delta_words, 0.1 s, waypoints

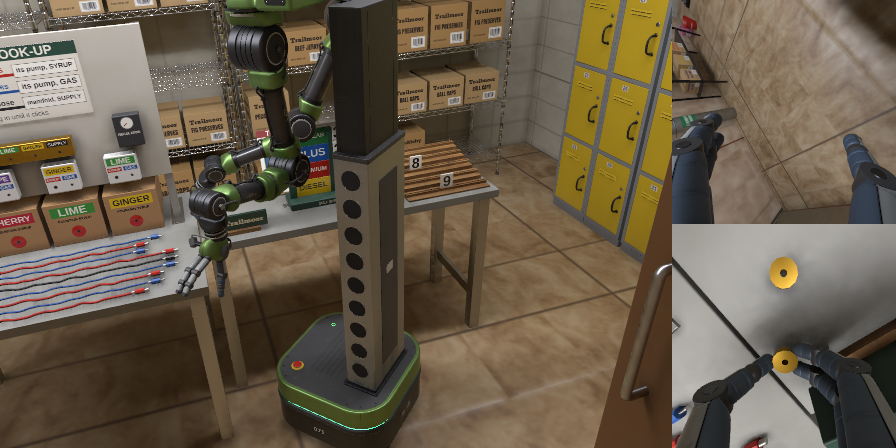R -540 988 1802, 0 100 0, 97 0 -23, 18, tips 0 -18 145, 12 18 146, -12 15 146. L -395 841 1165, -31 81 -50, 43 59 69, 126, tips 0 75 145, 12 -74 147, -12 -74 147. Base. Camera 1760, -3 49 87, 100 6 0

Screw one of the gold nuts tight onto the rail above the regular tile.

R up 50 away 38 tipaway 1 cw 4 tipright 4 close 15t500507498i500494498m500495499 L right 1 B500500500
